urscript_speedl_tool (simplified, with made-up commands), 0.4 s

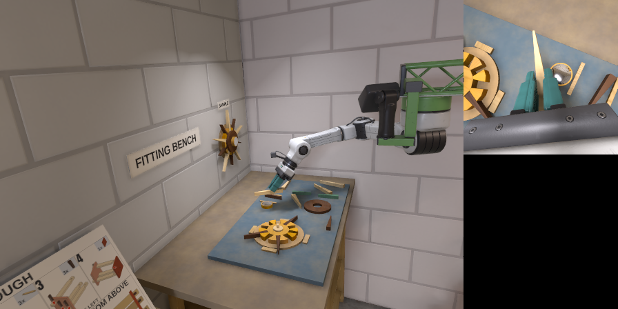R 141 552 1267, -63 77 -10, -15 0 99, 14. Base. Camera 679, -3 28 96, 100 9 0

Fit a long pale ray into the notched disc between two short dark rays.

speedl(in_tool([0.077, -0.220, 0.066, 0.29, -0.01, -0.38]), a=5)
rq_move(255)
set_base([0.000, 0.000, 0.000])
